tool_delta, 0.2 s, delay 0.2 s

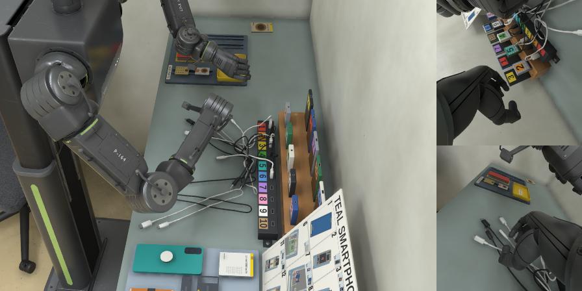R -33 1045 1125, -30 95 11, 33 0 95, 9, tips 14 24 90, 15 55 92, 5 36 62, -9 34 55, -18 33 50. L 93 943 1250, 84 42 34, -38 0 93, 13, tips 14 -22 90, 14 -57 91, 5 -36 62, -8 -34 56, -18 -33 50. Base. Camera 1109, 0 71 71, 100 0 0

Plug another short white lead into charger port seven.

R497505539500511502499t500501500i500499500m499500500r500500500l500500500 L500500500t499501500i500500500m500499500r500500500l501500500 B500500500
